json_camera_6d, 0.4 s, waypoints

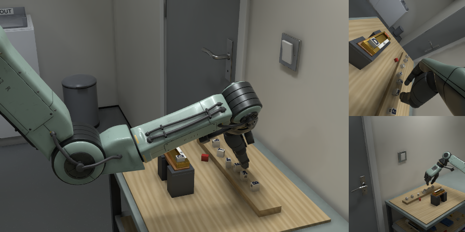R 170 106 1144, 32 80 50, -18 -47 87, 12, tips 20 34 148, 21 78 150, 8 53 90, -13 49 80. Base. Camera 676, 1 -91 -42
{"arm": {"position": [0.170, 0.106, 1.144], "rotation": [-0.930, 0.368, 0.009, -0.177, -0.467, 0.866], "gripper": 0.012, "thumb": [0.020, 0.034, 0.148], "index": [0.021, 0.078, 0.150], "middle": [0.008, 0.053, 0.090], "ring": [-0.013, 0.049, 0.080]}, "base": [0.000, 0.000, 0.000]}

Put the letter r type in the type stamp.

{"arm": {"position": [0.177, 0.115, 1.150], "rotation": [-0.920, 0.390, -0.043, -0.229, -0.445, 0.866], "gripper": 0.012, "thumb": [0.020, 0.034, 0.148], "index": [0.021, 0.078, 0.150], "middle": [0.008, 0.053, 0.090], "ring": [-0.013, 0.049, 0.080]}, "base": [0.000, 0.000, 0.000]}
